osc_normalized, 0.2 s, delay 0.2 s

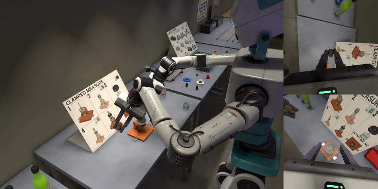R 547 130 194, 43 32 -84, 60 -80 0, 80. L 538 356 213, 45 11 -89, 88 11 46, 24. Base. Camera 64 990 871, 41 -74 -53, -88 -47 -3

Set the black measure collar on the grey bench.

[0.000, 0.000, -0.124, 0.000, 0.000, 0.000, -0.06, 0.000, 0.000, 0.000, 0.000, 0.000, 0.000, 1.00, 0.000, 0.000, 0.000]
